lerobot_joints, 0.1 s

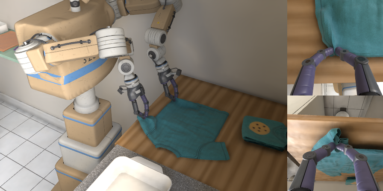R joints 109 -10 -114 112 -71 -11 127, 347 -57 942, 36 -4 -93, 11 99 0, 0, tips 0 -6 147, 0 10 148. L joints 107 10 -122 115 -59 -23 -85, 418 128 934, 43 -5 -90, -11 -99 0, 1, tips 0 7 146, 0 -10 146. Torso joints 542. Base. Camera 738 -915 1720, -34 74 -58, 91 42 0
{"right_j1.pos": 108.5, "right_j2.pos": -10.0, "right_j3.pos": -114.2, "right_j4.pos": 112.3, "right_j5.pos": -71.3, "right_j6.pos": -10.7, "right_j7.pos": 127.1, "right_grip.pos": 0, "right_thumb_x.pos": 0.0, "right_thumb_y.pos": -6.4, "right_thumb_z.pos": 146.7, "right_index_x.pos": 0.0, "right_index_y.pos": 9.8, "right_index_z.pos": 147.6, "left_j1.pos": 107.3, "left_j2.pos": 9.6, "left_j3.pos": -122.3, "left_j4.pos": 114.7, "left_j5.pos": -59.5, "left_j6.pos": -22.6, "left_j7.pos": -84.6, "left_grip.pos": 1, "left_thumb_x.pos": 0.0, "left_thumb_y.pos": 7.3, "left_thumb_z.pos": 146.3, "left_index_x.pos": 0.0, "left_index_y.pos": -10.1, "left_index_z.pos": 146.3, "t1.pos": 542.2, "forward.pos": 0.0, "left.pos": 0.0, "turn_left.pos": 0.0}

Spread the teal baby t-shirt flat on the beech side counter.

{"right_j1.pos": 108.7, "right_j2.pos": -9.5, "right_j3.pos": -112.7, "right_j4.pos": 113.1, "right_j5.pos": -71.5, "right_j6.pos": -8.4, "right_j7.pos": 127.3, "right_grip.pos": 0, "right_thumb_x.pos": 0.0, "right_thumb_y.pos": 12.7, "right_thumb_z.pos": 136.7, "right_index_x.pos": 0.0, "right_index_y.pos": -18.3, "right_index_z.pos": 132.5, "left_j1.pos": 107.9, "left_j2.pos": 10.2, "left_j3.pos": -121.5, "left_j4.pos": 116.2, "left_j5.pos": -60.0, "left_j6.pos": -20.3, "left_j7.pos": -83.9, "left_grip.pos": 0, "left_thumb_x.pos": 0.0, "left_thumb_y.pos": -9.6, "left_thumb_z.pos": 137.1, "left_index_x.pos": 0.0, "left_index_y.pos": 14.8, "left_index_z.pos": 133.2, "t1.pos": 542.2, "forward.pos": 0.0, "left.pos": 0.0, "turn_left.pos": 0.0}
